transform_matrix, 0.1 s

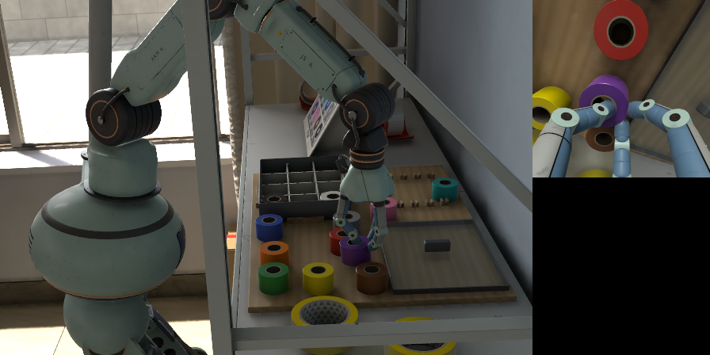R 385 -389 73, 0 0 -100, 96 -29 0, 14, tips 0 -15 147, 12 8 146, -12 8 146. Base. Camera -1 -1599 736, 15 91 -39, 98 -19 -5
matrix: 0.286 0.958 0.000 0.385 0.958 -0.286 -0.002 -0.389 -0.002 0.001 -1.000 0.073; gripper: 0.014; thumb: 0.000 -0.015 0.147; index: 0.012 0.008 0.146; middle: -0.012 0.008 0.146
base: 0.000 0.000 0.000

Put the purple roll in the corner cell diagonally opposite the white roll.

matrix: 0.286 0.958 -0.001 0.384 0.958 -0.286 -0.002 -0.385 -0.002 0.000 -1.000 0.106; gripper: 0.001; thumb: 0.000 -0.005 0.142; index: 0.005 0.002 0.142; middle: -0.004 0.001 0.141
